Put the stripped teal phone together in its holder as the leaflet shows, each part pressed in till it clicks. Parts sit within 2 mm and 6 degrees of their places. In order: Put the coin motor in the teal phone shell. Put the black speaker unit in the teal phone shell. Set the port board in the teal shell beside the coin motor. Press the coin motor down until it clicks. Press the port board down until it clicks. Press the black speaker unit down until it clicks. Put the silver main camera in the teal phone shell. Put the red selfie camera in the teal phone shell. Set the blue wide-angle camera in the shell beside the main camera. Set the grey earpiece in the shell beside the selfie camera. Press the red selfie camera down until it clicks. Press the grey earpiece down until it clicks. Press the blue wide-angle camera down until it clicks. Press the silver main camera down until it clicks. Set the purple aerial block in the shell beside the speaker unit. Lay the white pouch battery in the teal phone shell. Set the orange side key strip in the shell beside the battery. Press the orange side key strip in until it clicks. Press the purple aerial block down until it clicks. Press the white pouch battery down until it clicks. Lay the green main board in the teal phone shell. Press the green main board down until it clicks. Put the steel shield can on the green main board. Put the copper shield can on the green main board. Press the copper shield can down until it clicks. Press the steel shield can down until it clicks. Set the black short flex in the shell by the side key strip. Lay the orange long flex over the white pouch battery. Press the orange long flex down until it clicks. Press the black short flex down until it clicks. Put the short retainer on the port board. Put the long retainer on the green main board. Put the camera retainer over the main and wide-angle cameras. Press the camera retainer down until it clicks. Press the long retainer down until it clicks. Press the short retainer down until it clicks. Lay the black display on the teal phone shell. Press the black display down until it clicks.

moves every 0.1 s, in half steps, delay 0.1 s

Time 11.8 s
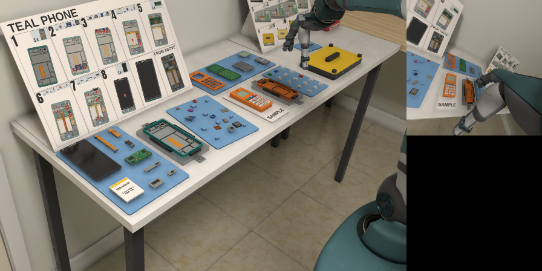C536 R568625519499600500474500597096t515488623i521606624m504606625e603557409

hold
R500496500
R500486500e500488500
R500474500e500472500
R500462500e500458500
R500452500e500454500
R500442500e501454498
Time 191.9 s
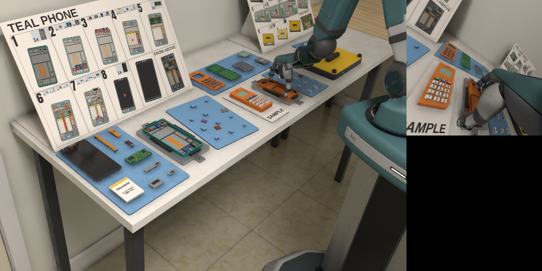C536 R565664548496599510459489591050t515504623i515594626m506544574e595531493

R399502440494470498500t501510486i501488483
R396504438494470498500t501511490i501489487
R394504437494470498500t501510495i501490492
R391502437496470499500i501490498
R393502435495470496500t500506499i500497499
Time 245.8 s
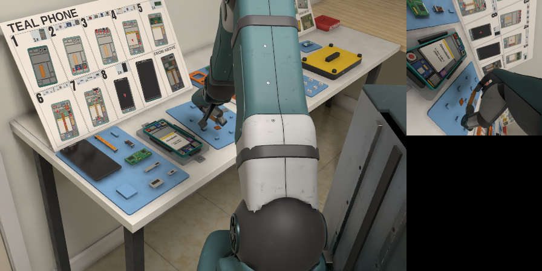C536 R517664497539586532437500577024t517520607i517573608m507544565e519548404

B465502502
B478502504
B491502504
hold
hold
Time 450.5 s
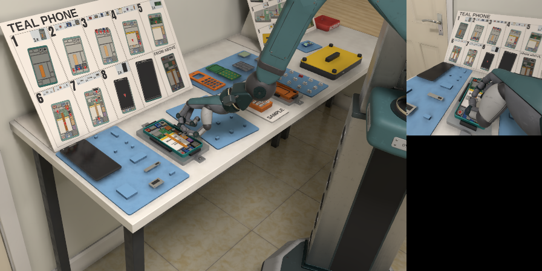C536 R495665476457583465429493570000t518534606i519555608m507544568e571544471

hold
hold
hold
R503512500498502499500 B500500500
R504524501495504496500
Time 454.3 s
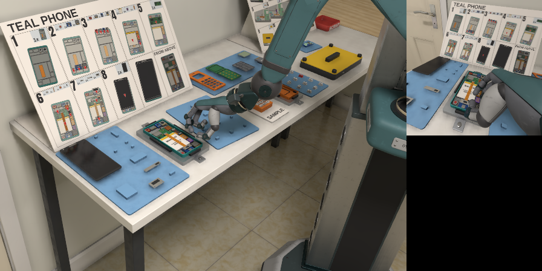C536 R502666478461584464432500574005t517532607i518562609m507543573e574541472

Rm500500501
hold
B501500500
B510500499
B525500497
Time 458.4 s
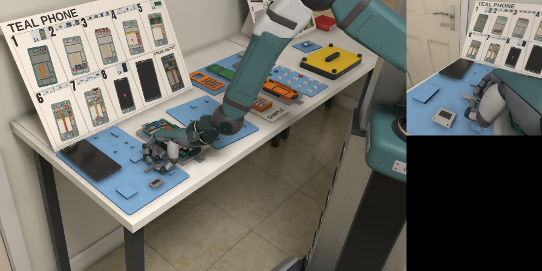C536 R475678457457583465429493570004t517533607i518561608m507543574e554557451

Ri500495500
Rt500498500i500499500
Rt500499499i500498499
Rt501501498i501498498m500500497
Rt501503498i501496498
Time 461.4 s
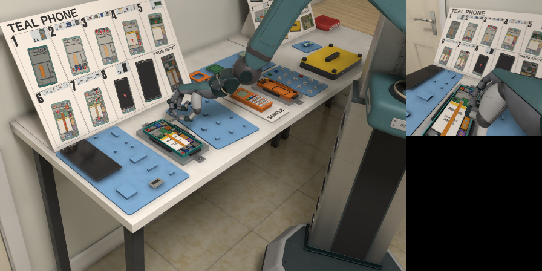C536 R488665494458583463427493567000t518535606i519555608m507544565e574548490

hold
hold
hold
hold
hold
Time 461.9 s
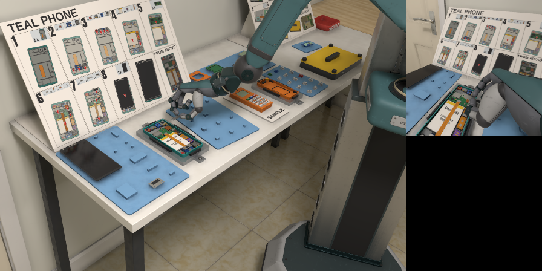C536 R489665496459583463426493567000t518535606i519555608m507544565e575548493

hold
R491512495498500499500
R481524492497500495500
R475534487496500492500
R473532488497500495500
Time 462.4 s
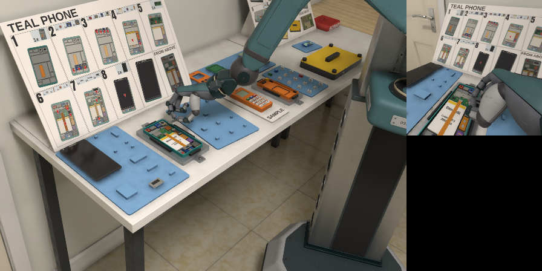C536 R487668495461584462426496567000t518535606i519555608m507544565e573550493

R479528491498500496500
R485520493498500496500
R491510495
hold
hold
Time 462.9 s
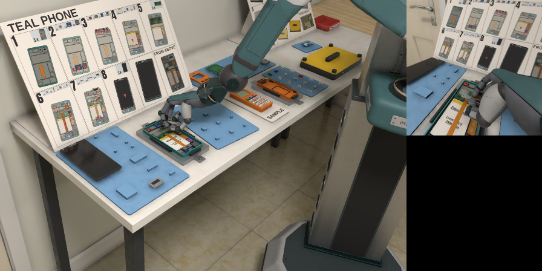C536 R483674493464584460426500567000t518535606i519555608m507544565e569555492

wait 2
R500504500
R502508501
R500510503499502502500
R499508502
R500506500
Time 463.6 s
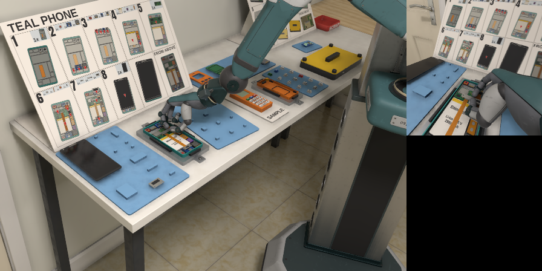C536 R483675493463584460426500567000t518535606i519555608m507544565e568556492

R501506498
hold
Rt500503499i500497499m500500499
Rt500501500i500499500
Rt500499500i500501500m500500501
Rt500496501i500503500m500500501
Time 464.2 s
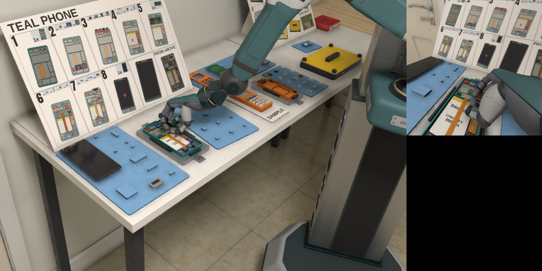C536 R483676493463584460426500568000t517535606i519555608m507544565e568557492

Rt500496500i500504500
Rt500496501i500503500
Rt500498500
Rt500498500
R500498500
R500492500
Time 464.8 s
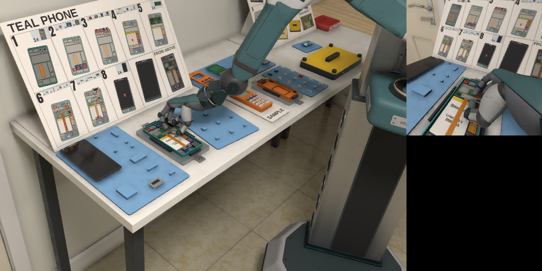C536 R483676493463584460426500568006t518531606i519559608m507544566e568557492

R502484501t500501500i500502500m500500501
R509474505t500502500i499502500m500499504
R519464508500502500500t500502500m500500506
R528456513m500500506
R533456514500504500500m500500504
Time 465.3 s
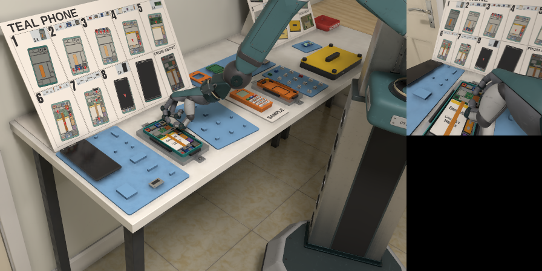C536 R485670494462584460427500568005t518532606i518561608m507544570e571553492

R521470509
R507488504m499500502
hold
hold
hold
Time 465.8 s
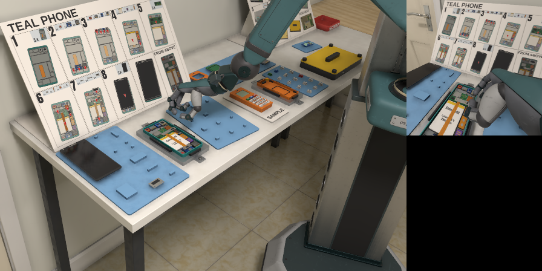C536 R489665496462584461428500569005t518532606i518561608m506544574e575547493

B507500500
B519500500
B534500500
B547500500
B557500500
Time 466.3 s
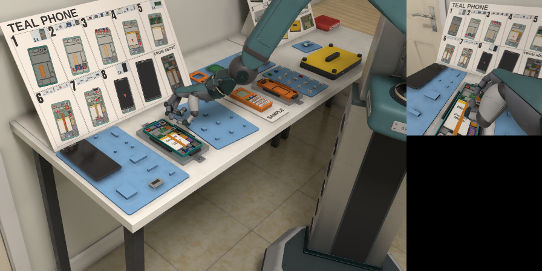C536 R486665486462584460428500569005t518532606i518561608m506544574e574547486

B562500499
B565500499
B564500500
B559500500
B551500500
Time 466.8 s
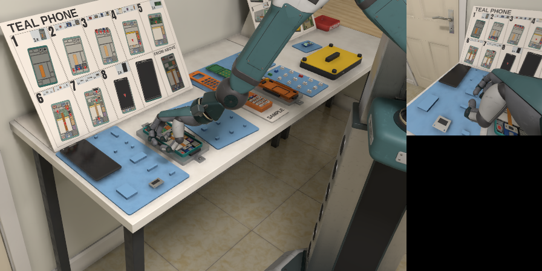C536 R478665456462584461428500569005t518532606i518561608m506544574e565547456

B540500500
B528500500
B513500500
hold
hold
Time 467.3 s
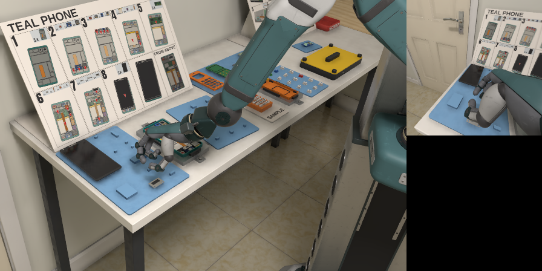C536 R474665441462584461428500569005t518532606i518561608m506544574e560547438

hold
hold
hold
hold
R515506504t499494501i499507500
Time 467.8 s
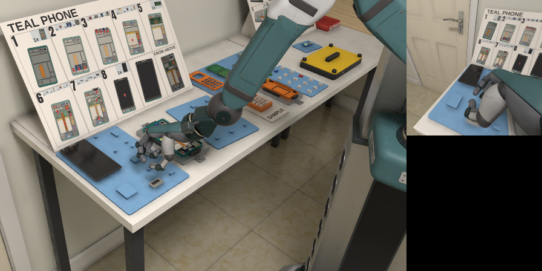C536 R474665442462584460428500569005t518532606i518561608m506544574e560547438

R531512507502500501500
R545518511503500503500t500495500
R551522513506500502500
R542526511
R528526507
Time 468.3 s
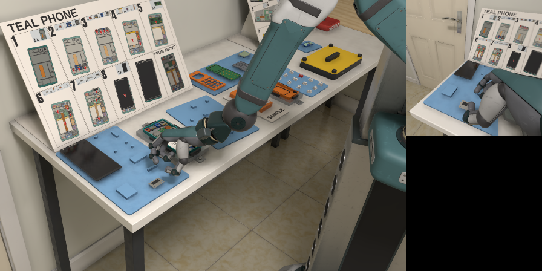C536 R483669444461584463428497569015t517526606i517568608m506544574e561547440

R510518503
hold
R500500500500500500500
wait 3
R489506494500498500500
R476512488500496500500
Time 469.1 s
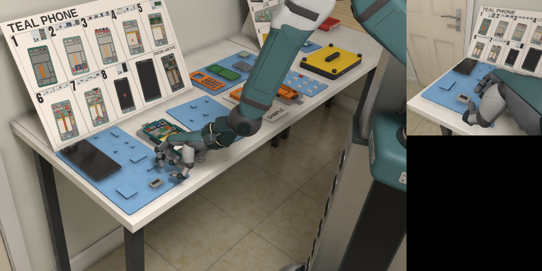C536 R485672445461584463428496569015t517526606i517568608m506544574e560548441

R470518486501494498500
R475518487
R485516490
R493516496500498500500
R498514499
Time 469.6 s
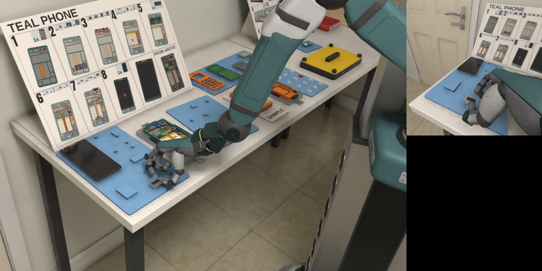C536 R479676442463585463426497567015t517526606i517568608m506544574e556553439

R500510500
hold
hold
hold
Rt500505500i501495500
hold
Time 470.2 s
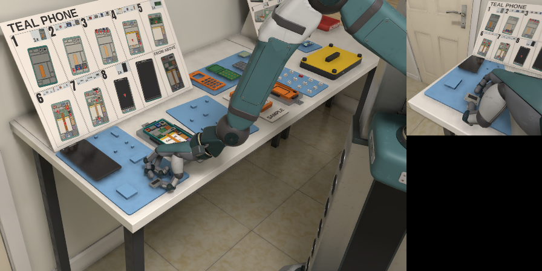C536 R479678441463585463426497567015t517526606i517568608m506544574e555555440

Ri500495500
Ri500496500
hold
Rt500498500i501498499
Rt500500499i501496498m500500497
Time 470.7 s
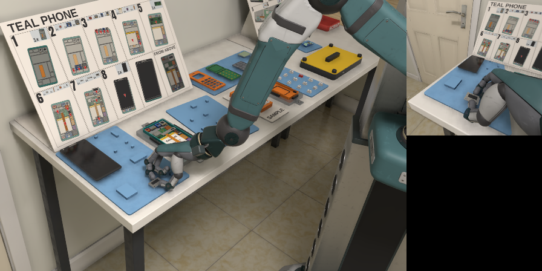C536 R479678441463585463426497567008t517531606i518563609m506544574e555555440

hold
R500498500t500503499i500496499m501500497
R500494500m501500497
R500488500i500495498m500500497
R500482500t500503498m500500497
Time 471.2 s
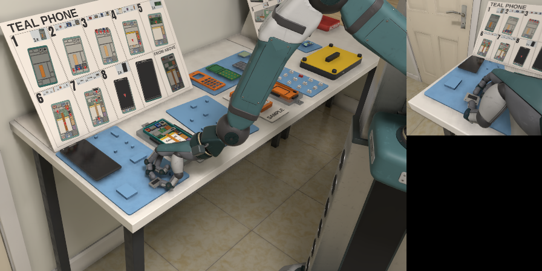C536 R479678441463585463426497567008t517530607i518562608m506544571e555554440

R500472500m500500497
R500460500
R500454500m500500497
R500454500
R500464500
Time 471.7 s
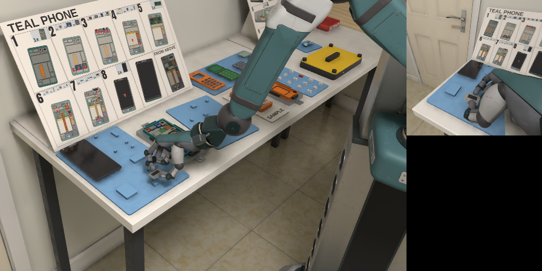C536 R479670442463585463426497567008t517530607i518562608m507544566e559548439

R500482500
hold
hold
hold
B497500500
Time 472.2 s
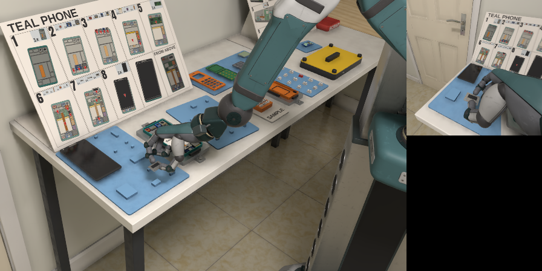C536 R479665442463585463426497567008t517530607i518562608m506544565e562545439

B488500499
B475500498
B461500498
B450500497
B442500497
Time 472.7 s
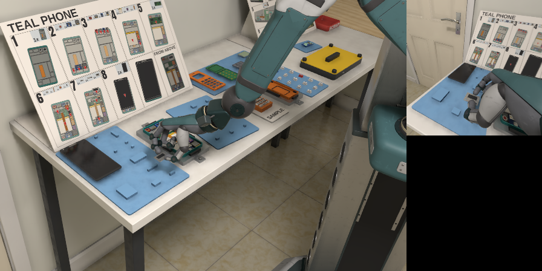C536 R482665453463585463426496567008t517530607i518562608m506544565e564545447

B436500496
B432500496
B433500495
B437500496
B443500496
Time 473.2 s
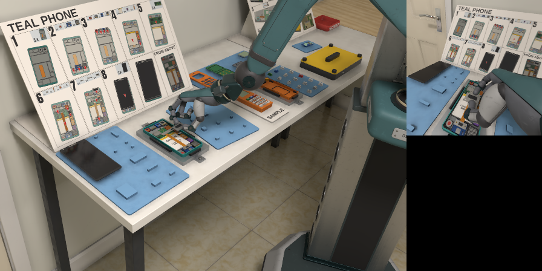C536 R492665487462585463427497568008t517530607i518562608m506544565e573545479

B452500497
B464500497
B478500499
B491500500
hold
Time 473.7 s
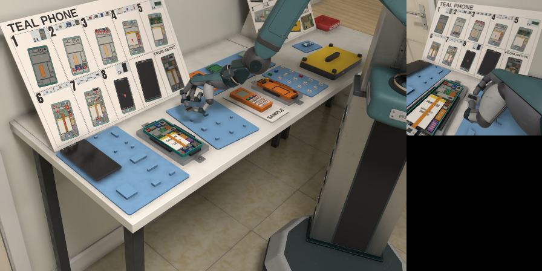C536 R497665507462585464427497569008t517530607i518562608m506544565e580545501

hold
hold
hold
hold
R497500497
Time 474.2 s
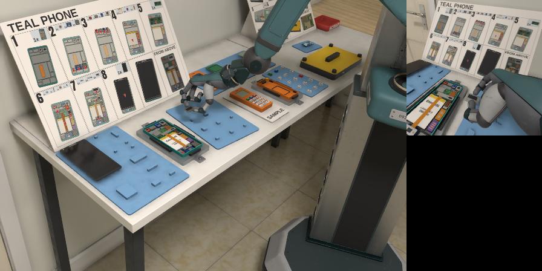C536 R497665506462585464427497569008t517530607i518562608m506544565e580545501

R483504496
R464508491497500500500
R439514483496500499500
R423518481494500501500
R427520482494500501500
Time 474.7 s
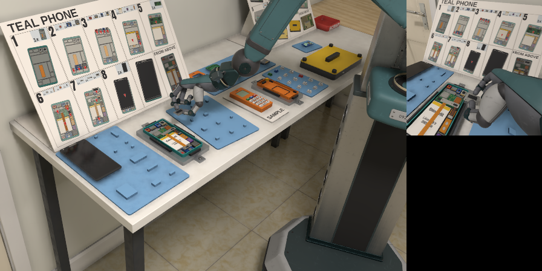C536 R488667504462584462427498568008t517530607i518562608m506544565e577549500

R443520484
R466520491
R485522496500500500500
R496514499
hold
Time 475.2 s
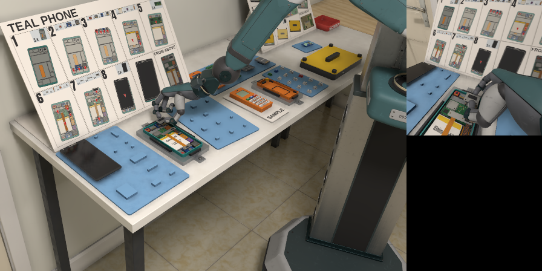C536 R478673501463583459427500568008t517530607i518562608m506544565e570558499

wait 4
R502500501
hold
hold
hold
R499504502
R499508502
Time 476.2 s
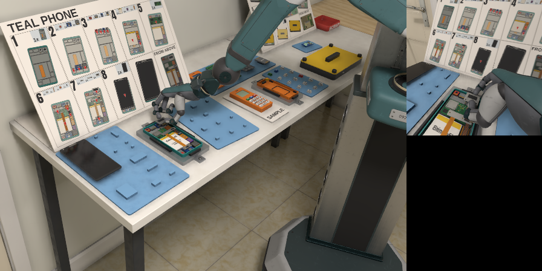C536 R478673501462583459427500568008t517530607i518562608m506544565e570558499

R500510503499502502500
R502510501
R500508500
hold
R500502500
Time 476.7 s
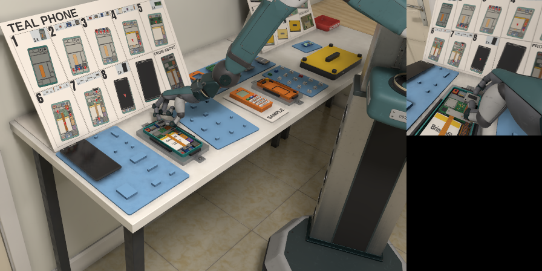C536 R478675501461583459427500569008t517530607i518562608m506544565e569560499

Rt499502499i501496498
Rt500501499i500499499
Rt500499500i500501500
Rt500496501i499503500
Rt500495500i500505500
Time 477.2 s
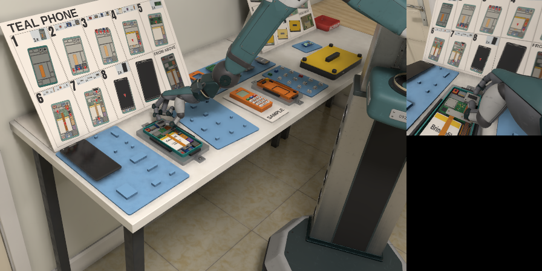C536 R478675502461583459427500569008t517530607i518562608m506544565e569560499

Rt500497500i499505501
hold
hold
R498500499i500502501
R498494499i500503501
R500484500
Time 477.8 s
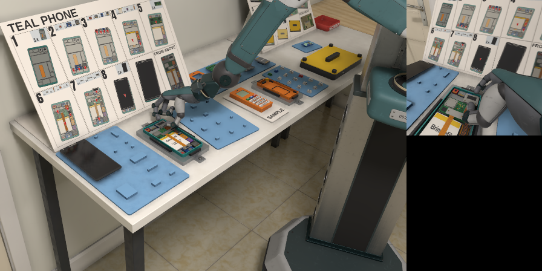C536 R478675502461583459427500569014t517526607i517566608m506544565e569560500

R510472503m500500502
R521464509500502500500i500500499m500499505
R528456513i500499499m500500506
R533456514500504500500t500501499m500500506
R524470509m500500505
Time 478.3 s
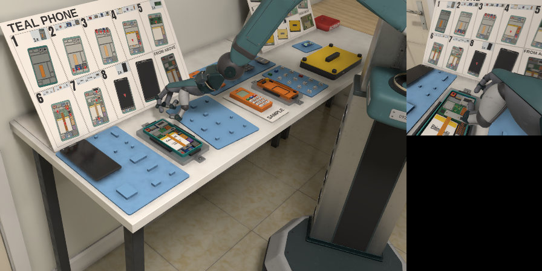C536 R481668503461583460428500569015t517526607i517568608m506543569e573553500

hold
hold
hold
hold
Rt513505503i499507503m499501506
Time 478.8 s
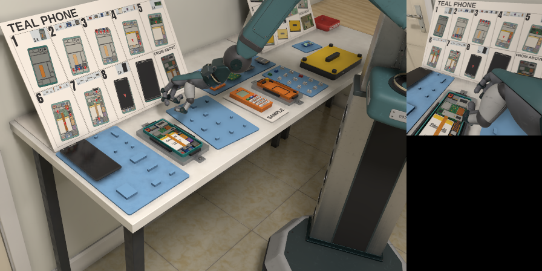C536 R484664504460583460429500570014t517527606i517568608m506543574e576550500

Rt535523500i500530510m498510531
Rt546542490i503555503m497552551
Rt536556475i505560489m498596531
Rt509557467i508542483m500595499
Rt491541473i507518489m501558480
